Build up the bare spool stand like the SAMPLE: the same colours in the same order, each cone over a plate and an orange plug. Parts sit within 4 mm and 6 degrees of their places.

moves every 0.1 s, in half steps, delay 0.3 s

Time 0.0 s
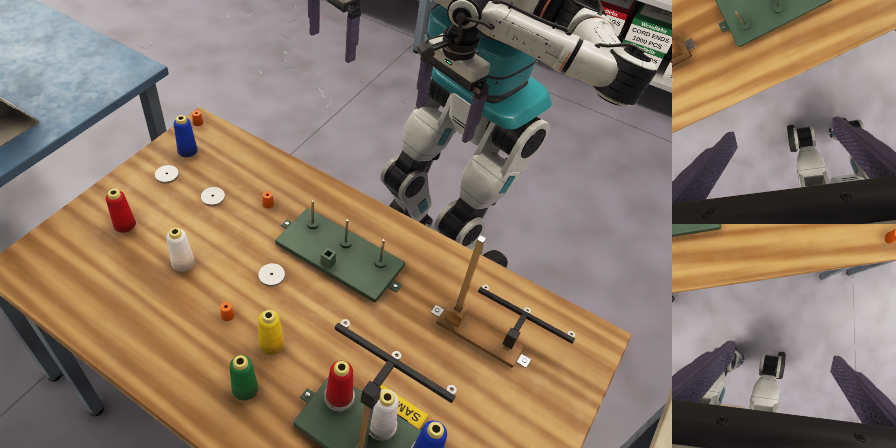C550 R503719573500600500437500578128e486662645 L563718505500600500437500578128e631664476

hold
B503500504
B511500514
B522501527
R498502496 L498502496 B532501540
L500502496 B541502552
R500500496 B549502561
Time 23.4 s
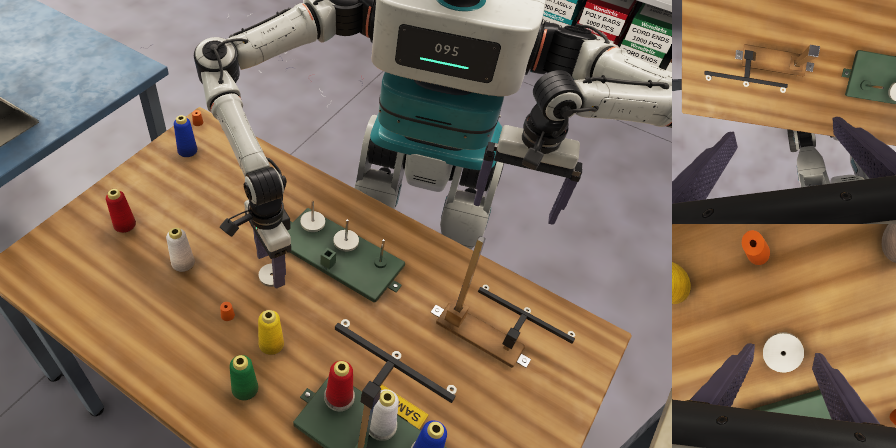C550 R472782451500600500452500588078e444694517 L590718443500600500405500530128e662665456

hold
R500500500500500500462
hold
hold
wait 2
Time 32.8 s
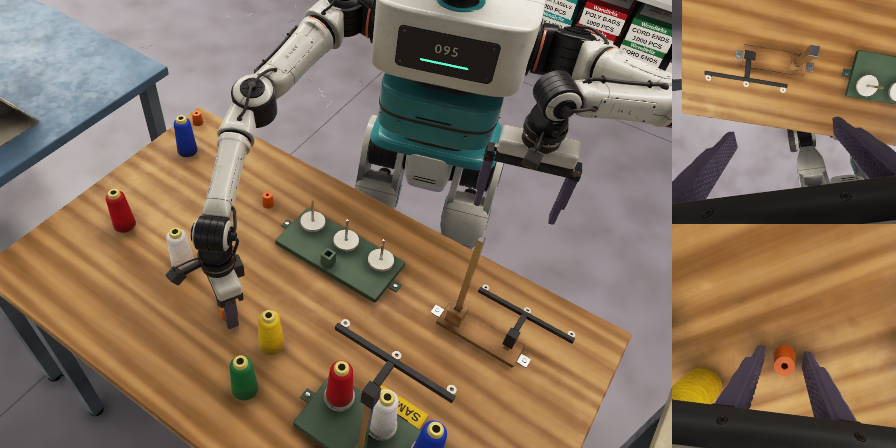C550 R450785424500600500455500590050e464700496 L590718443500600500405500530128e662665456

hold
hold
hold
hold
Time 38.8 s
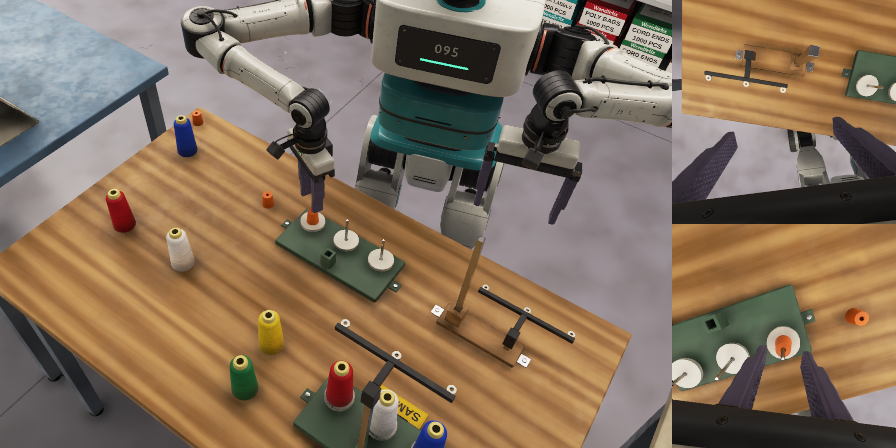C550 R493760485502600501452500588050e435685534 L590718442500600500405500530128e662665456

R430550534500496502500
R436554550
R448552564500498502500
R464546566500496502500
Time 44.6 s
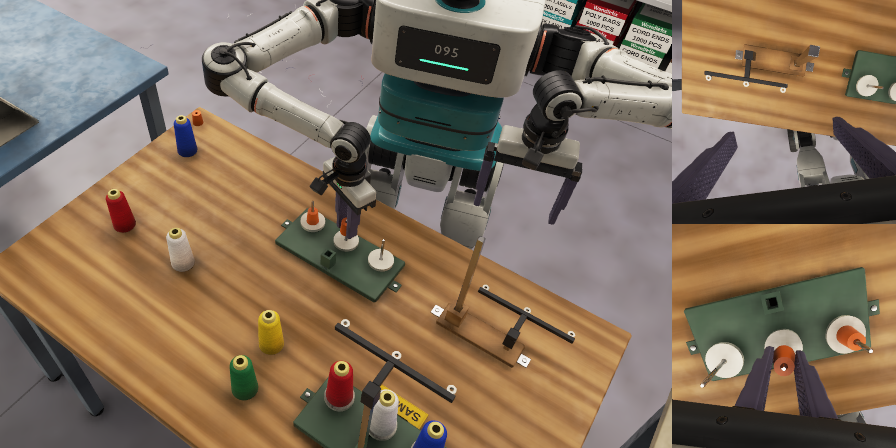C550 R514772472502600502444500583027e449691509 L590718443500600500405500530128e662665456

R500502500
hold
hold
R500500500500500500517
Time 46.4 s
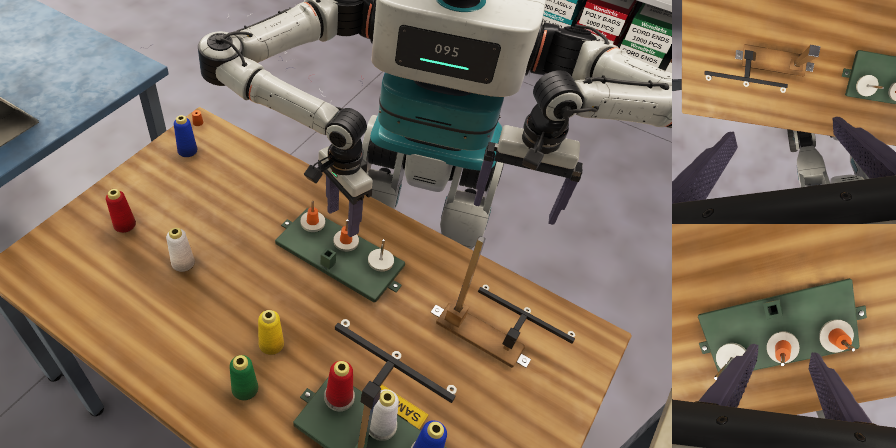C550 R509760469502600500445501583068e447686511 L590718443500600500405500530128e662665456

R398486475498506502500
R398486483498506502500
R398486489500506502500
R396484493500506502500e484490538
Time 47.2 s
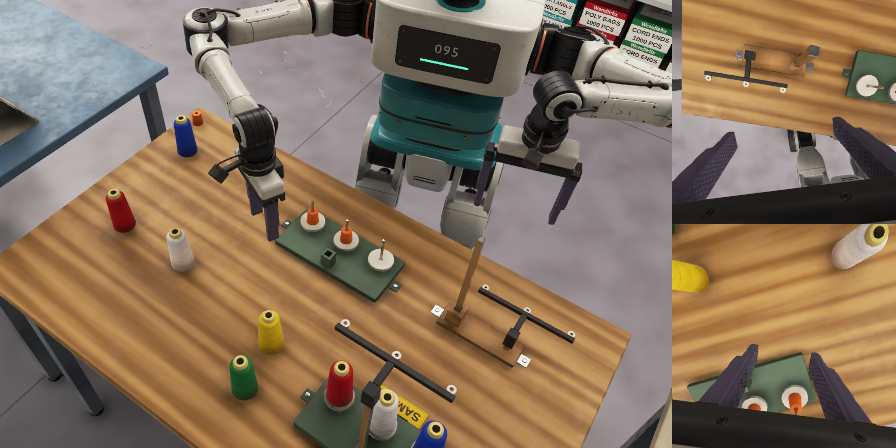C550 R467751458501600501451500587068e438682527 L590718442500600500405500530128e662665456

R396490501498506502500
R398496501500506502500
R400506499
R416518499500502502500
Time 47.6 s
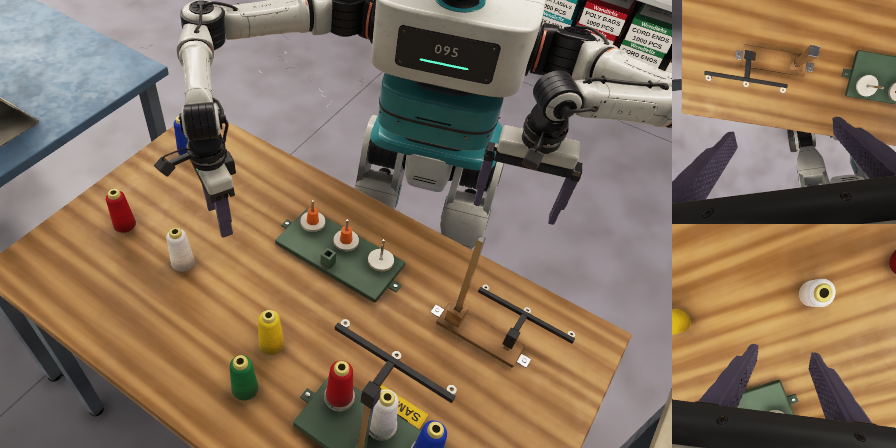C550 R443748458501600500455500589068e436682533 L590718442500600500405500530128e662665456

R444532500
R472530498498502504500
R490514500
R498502500
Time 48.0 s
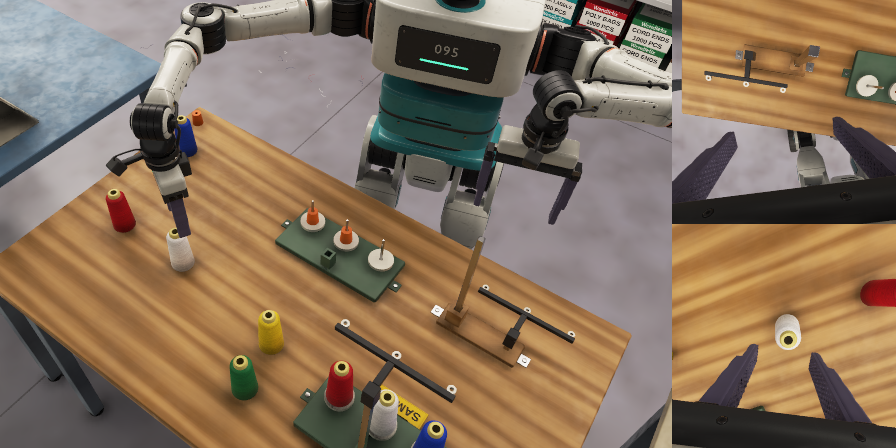C550 R424751458501600500458500591068e436683532 L590718442500600500405500530128e662665456

R500500500500500500500
hold
hold
R502524498
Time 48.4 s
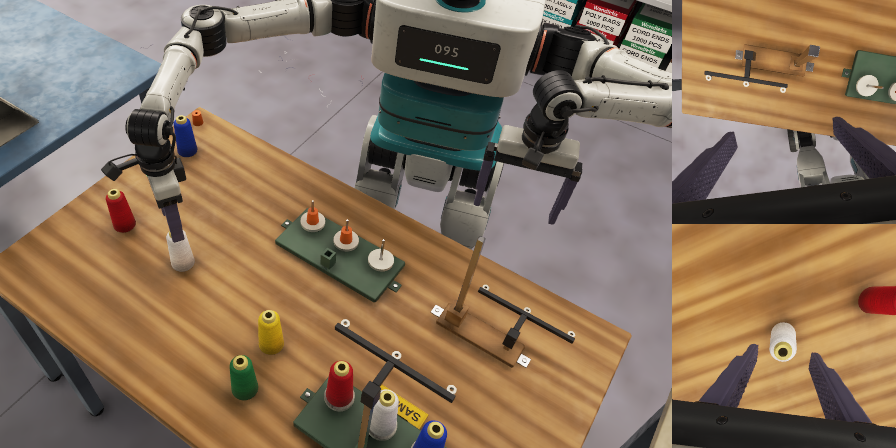C550 R421754458500600500458500591068e436684532 L590718443500600500405500530128e662665456

R502550496
R500564498
R500564500e502516492
R500552500
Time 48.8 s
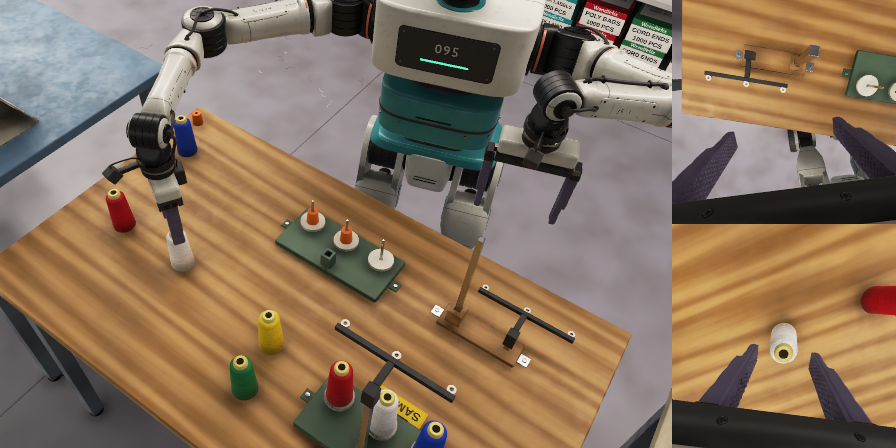C550 R422757458500600500458500591068e436685532 L590718443500600500405500530128e662665456

R500536500
R500518500
hold
hold
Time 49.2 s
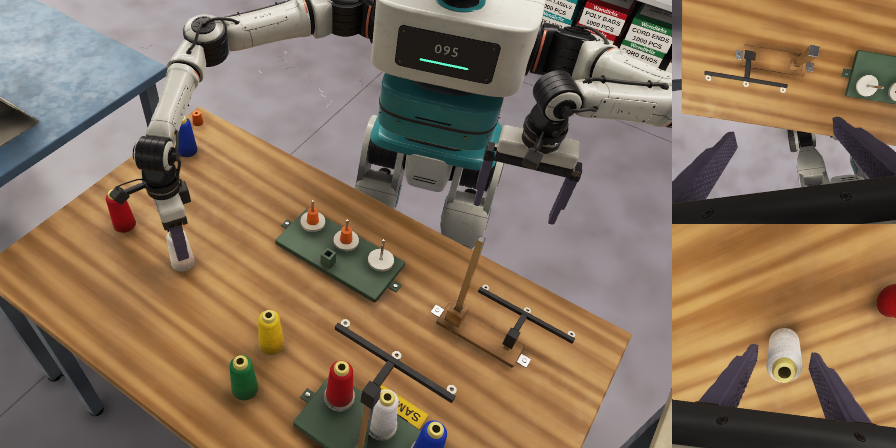C550 R422770458500600500458500591068e437689530 L590718443500600500405500530128e662665456

R500500500500500500460
hold
hold
hold
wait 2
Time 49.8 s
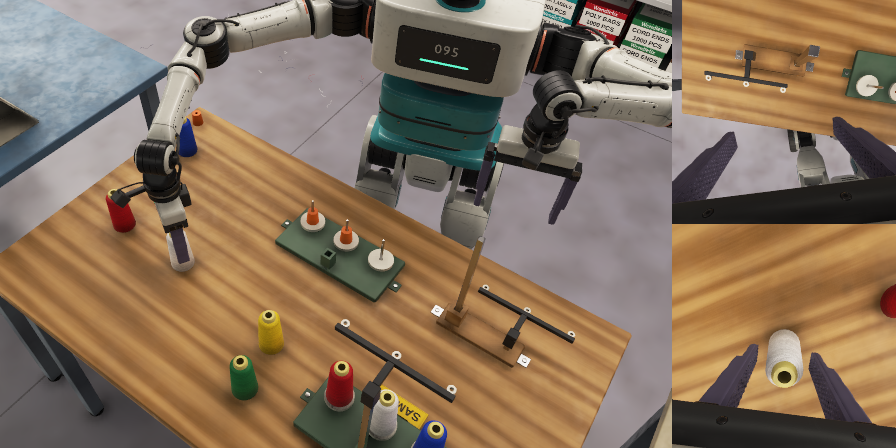C550 R421771458500600500458500591068e437690530 L590718443500600500405500530128e662665456

hold
hold
R506476500
R518452502
R544442506
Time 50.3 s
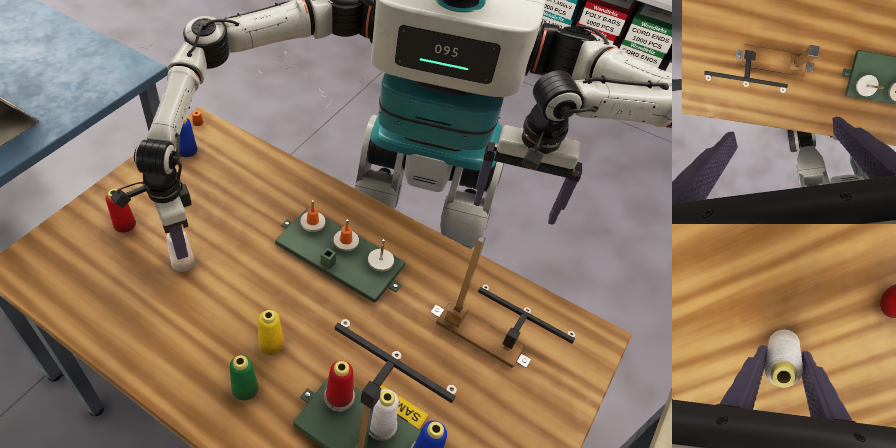C550 R421771458500600500458500591044e437690530 L590718443500600500405500530128e662665456

R570446510
R588452513
R596458515502498498500
R600464513
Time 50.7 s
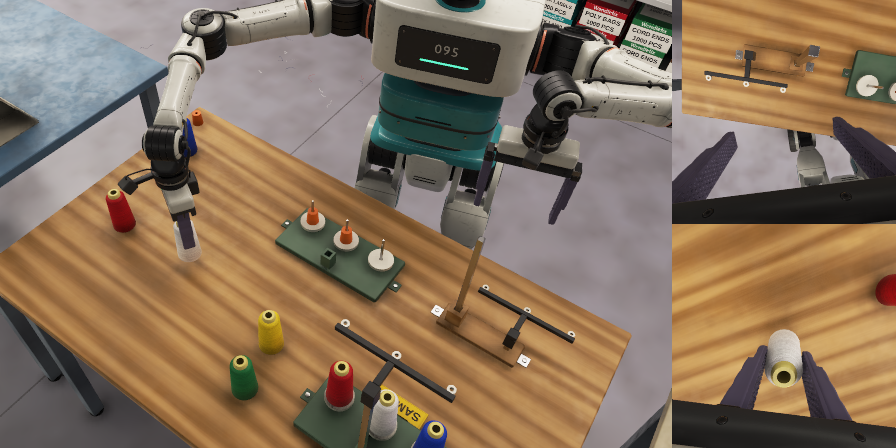C550 R428762459500600499458500591044e436686533 L590718443500600500405500530128e662665456

R600468513
R600470515500498500500e504486488
R602470515e506482482
R602470515502498498500
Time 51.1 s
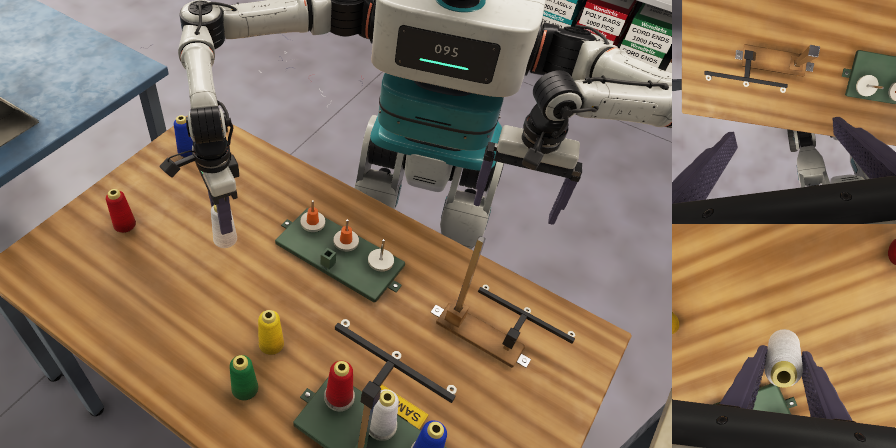C550 R449753462500600500457500590044e435683536 L590718443500600500405500530128e662665456

R602470515502498498500
R602470513500498498500
R600470515500498498500
R600474515
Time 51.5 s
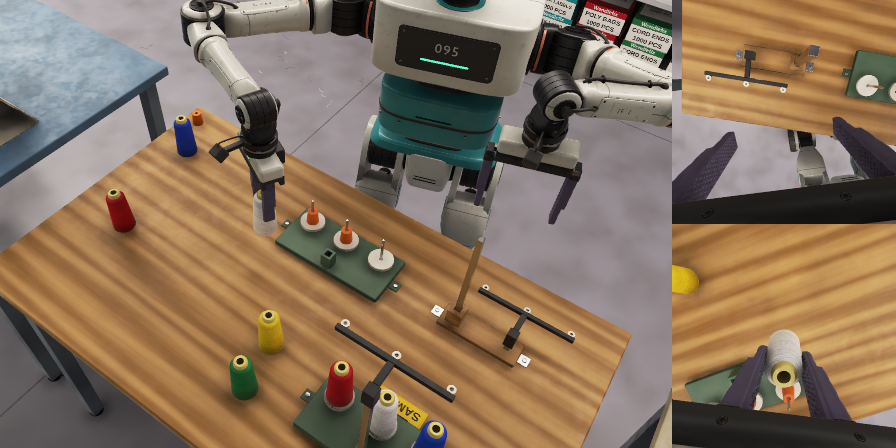C550 R472746465499600500456499590044e436680532 L590718443500600500405500530128e662665456

R602476513e530478444
R602484513e534478442
R596496515500498498500e536488444
R572514510e530500456
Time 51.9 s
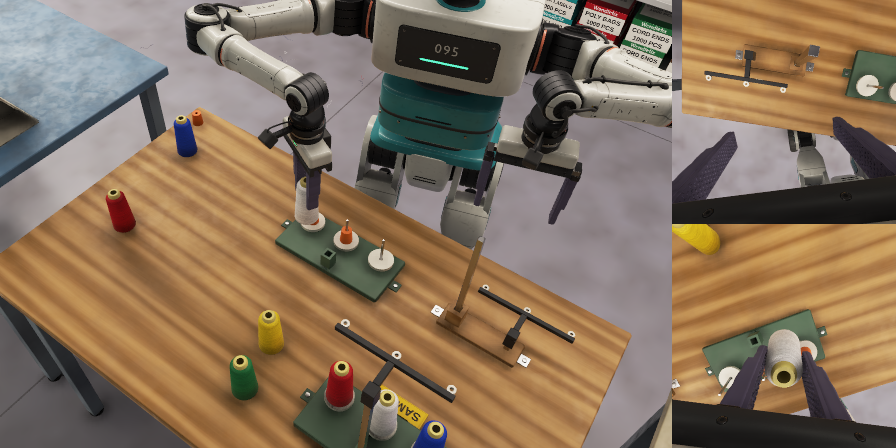C550 R494740469499600500455500589044e440677523 L590718443500600500405500530128e662665456

R544526506
R518520502
R504506500
hold
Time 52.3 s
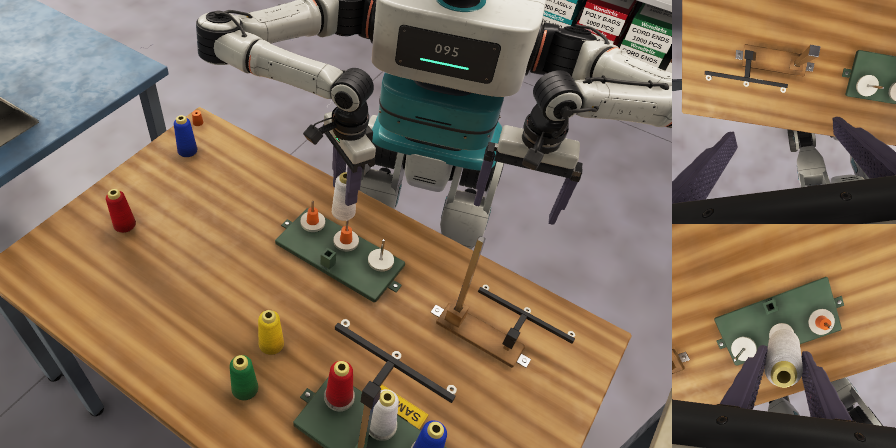C550 R512741471499600500455500589044e448674511 L590718443500600500405500530128e662665456

R500500500
R500502500
R500510500
R500520500500498500500
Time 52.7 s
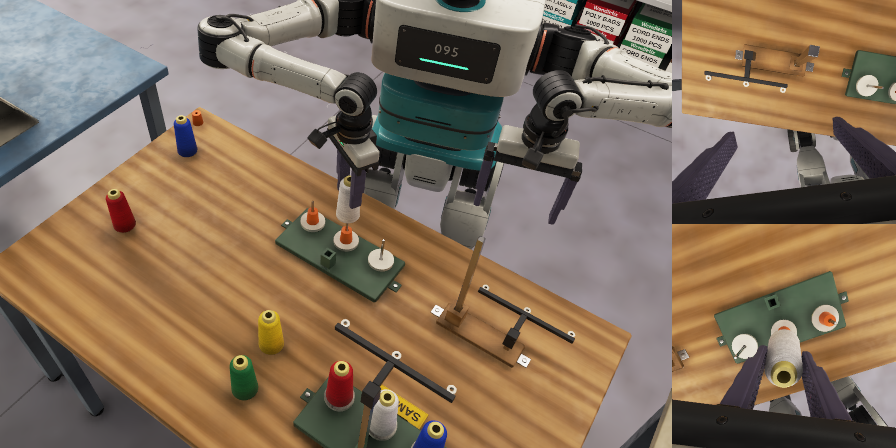C550 R513743472500600500455500589044e449676510 L590718443500600500405500530128e662665456

R500532500
R500542500
R500540500
R500534500
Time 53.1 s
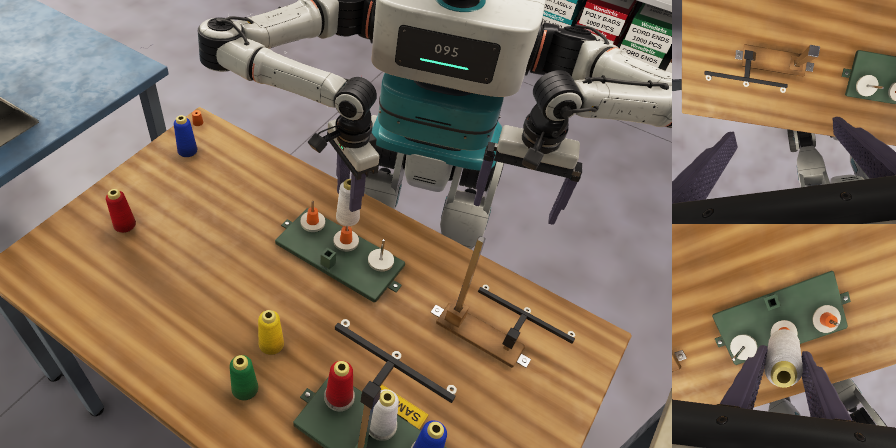C550 R513746471500600500454500589044e449677510 L590718443500600500405500530128e662665456

R502532500
R500532500
R500534500
R500534500
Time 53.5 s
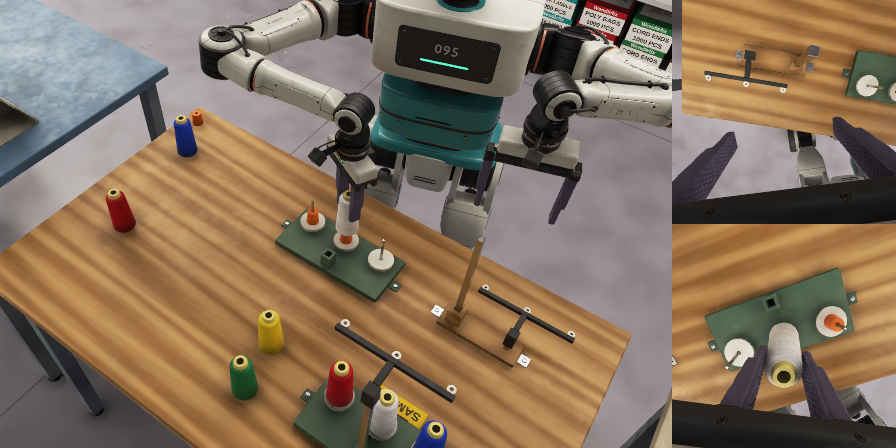C550 R514754472500600500454500589044e449681509 L590718443500600500405500530128e662665456

R500526500
R500516500
R500508500
hold
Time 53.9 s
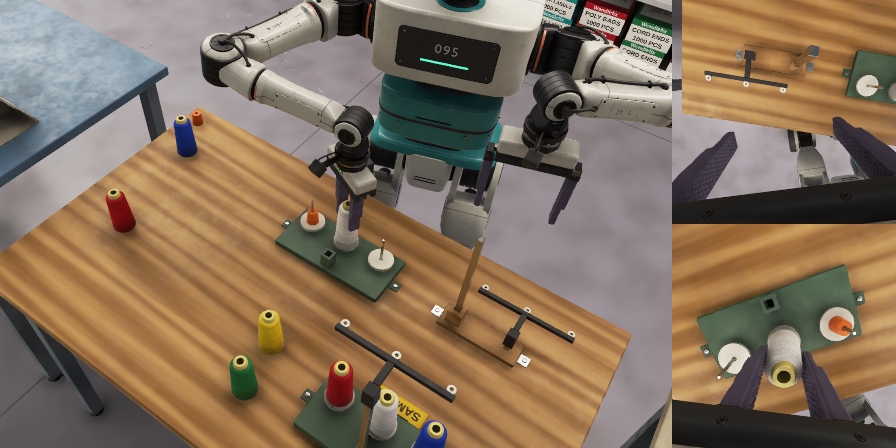C550 R514762472500600500454500589044e449685509 L590718442500600500405500530128e662665456

hold
R500502500500500500516
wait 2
R500500500
hold
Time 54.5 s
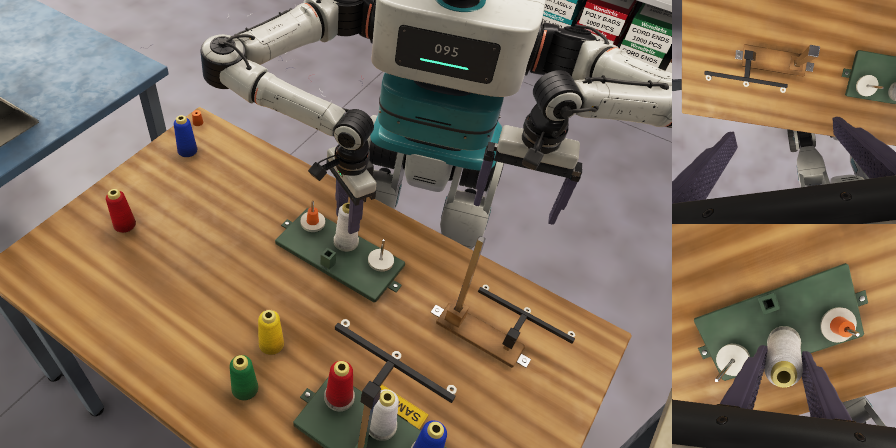C550 R514763472500600500454500589044e449686509 L590718443500600500405500530128e662665456

hold
R500484500
R500458500
R498436500
R492428502502502500500e496460508
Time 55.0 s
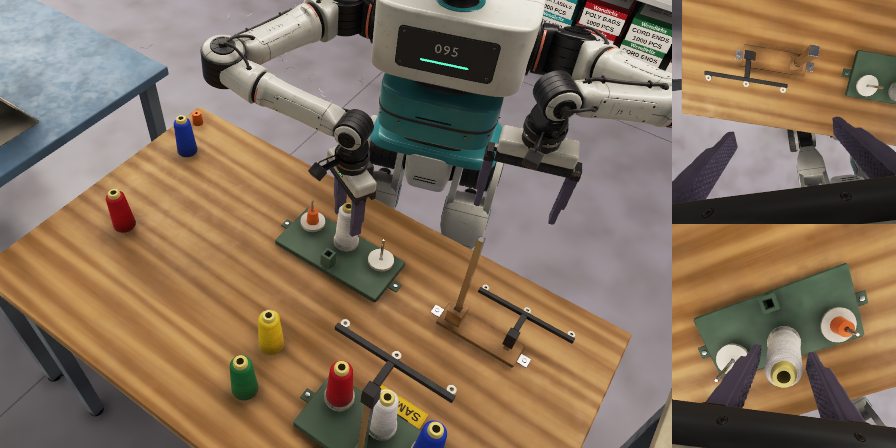C550 R514763472500600500454500589060e449686509 L590718443500600500405500530128e662665456

R472438504502504500508
R442456506500506500500
R418472509500508500500
R402484511500510500500
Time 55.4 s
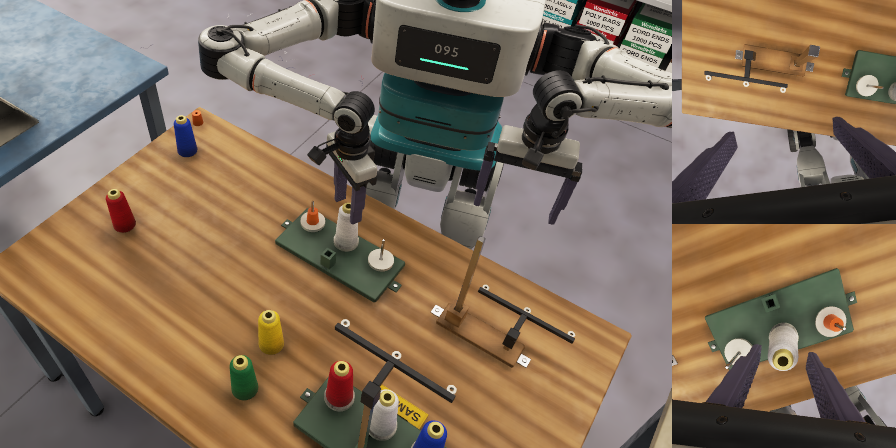C550 R513751472500600500454500589060e448680510 L590718443500600500405500530128e662665456

R396492513502512502500
R394498511502512502500
R394500511500514500500e476502576
R394502511500516500500
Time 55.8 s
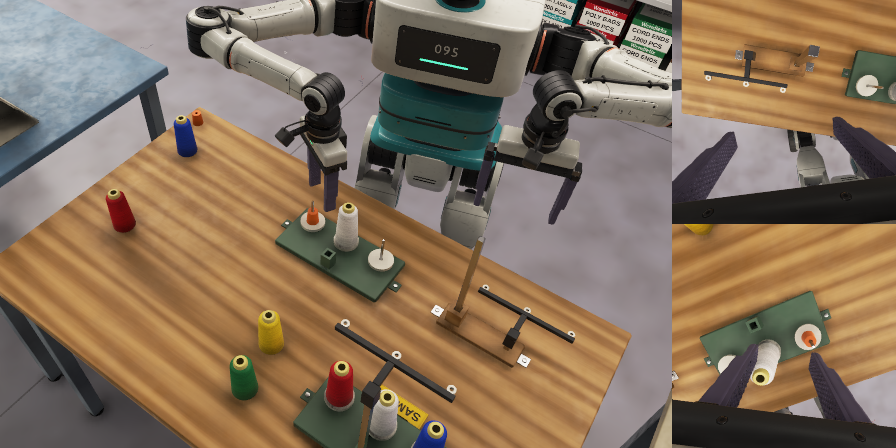C550 R496744473501600500460501591068e440678524 L590718443500600500405500530128e662665456

R394502513500514502500
R394502513500514502500
R394502511500516502500
R394502511500518502500
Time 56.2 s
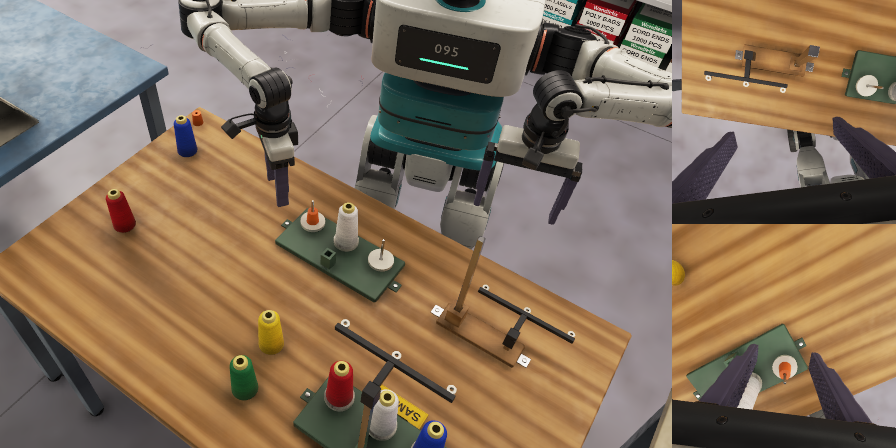C550 R473744476501600500470500595068e434679540 L590718443500600500405500530128e662665456

R394502511500518502500
R394500511500516502500
R394500513500516502500
R394502511500516502500
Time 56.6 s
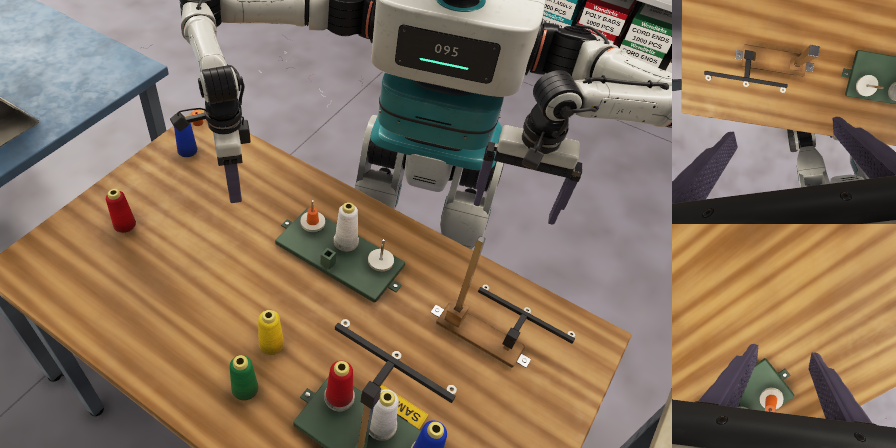C550 R449744478501600500481500598068e432681551 L590718443500600500405500530128e662665456

R394502511500516502500
R396502511500514502500e502494494
R396504511500514502500e500492482
R394506509500514502500
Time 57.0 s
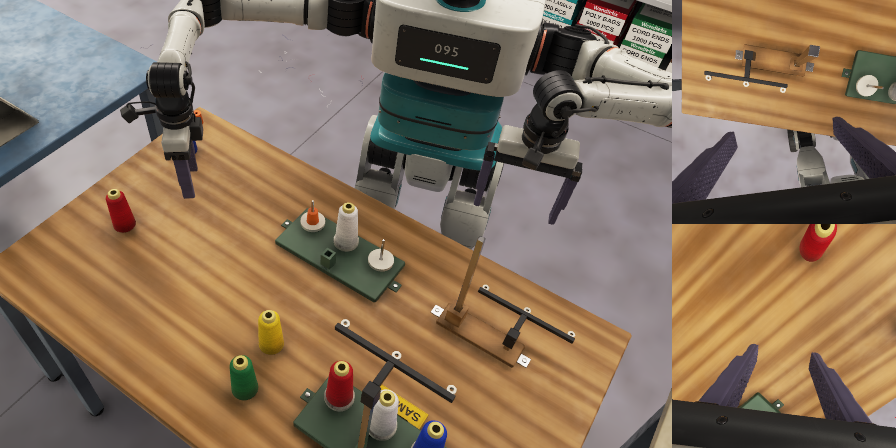C550 R425744481501600500494500600068e432682555 L590718443500600500405500530128e662665456

R396514509500512502500
R398522509500510502500
R416530507500508504500
R446538504500506504500
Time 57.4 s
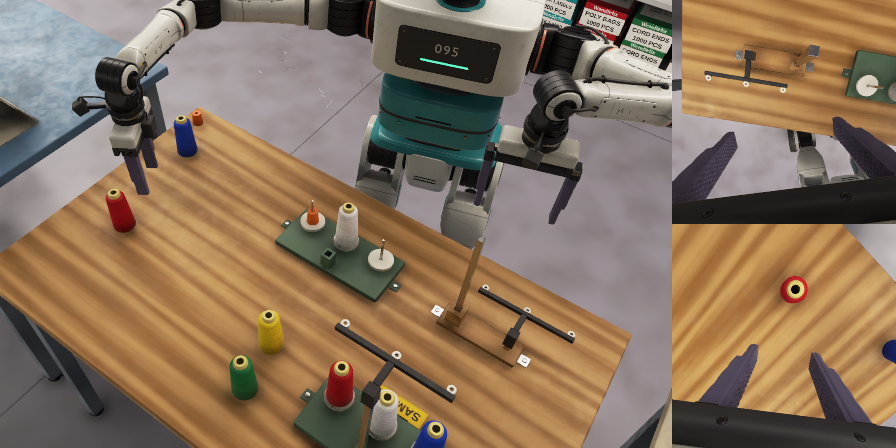C550 R402745483501600500505500600068e432681551 L590718443500600500405500530128e662665456

R472534500
R490516498
hold
hold
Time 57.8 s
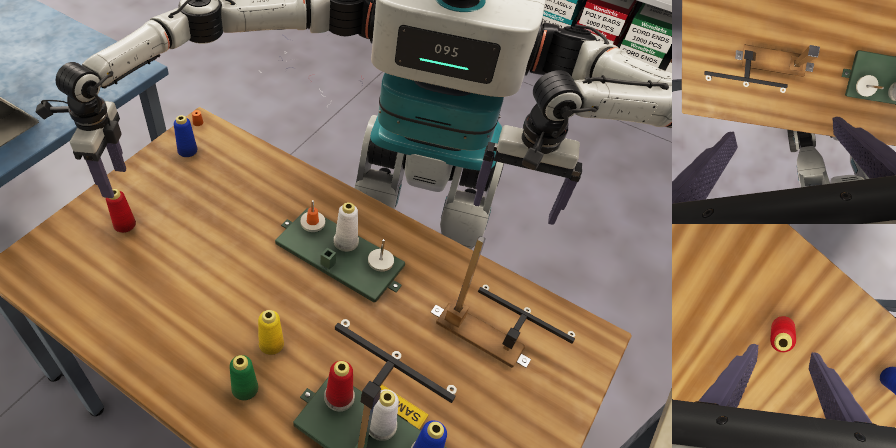C550 R384752485501600500511499599068e434683541 L590718442500600500405500530128e662665456

hold
R498526498
R498552498
R498566498
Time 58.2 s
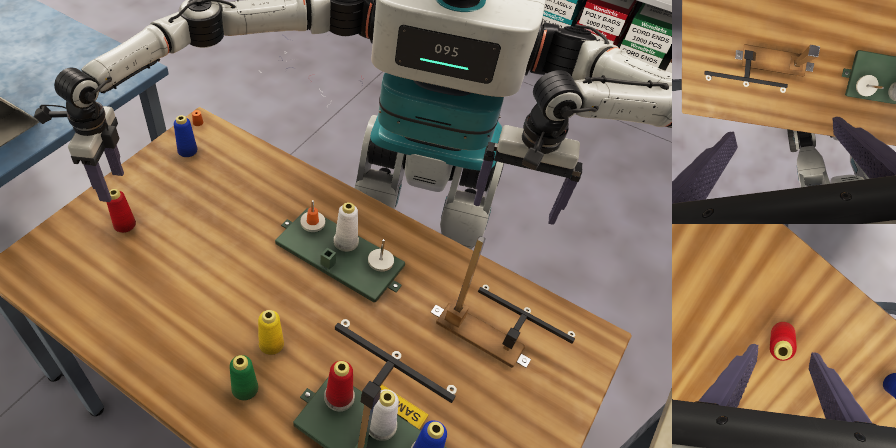C550 R383754485500600500512500599068e434684540 L590718443500600500405500530128e662665456

R500564498
R500552498
R500534500
R500518500498500500500
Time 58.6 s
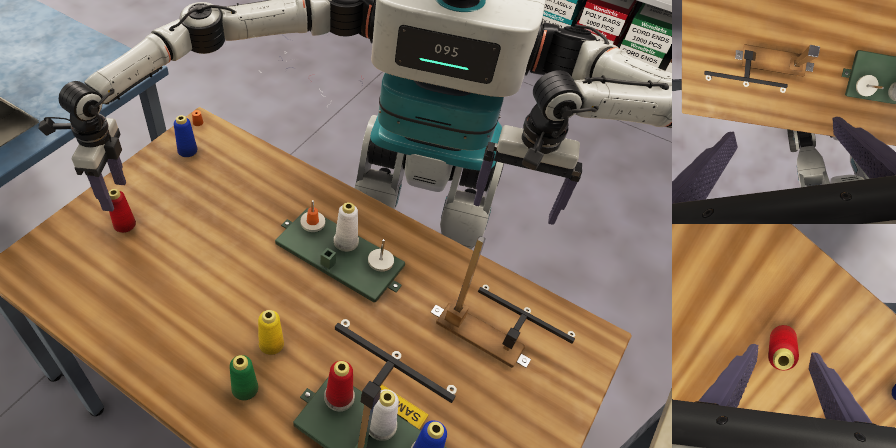C550 R382763485500600500512500599068e434688539 L590718443500600500405500530128e662665456

hold
hold
R500498500500500500460
hold
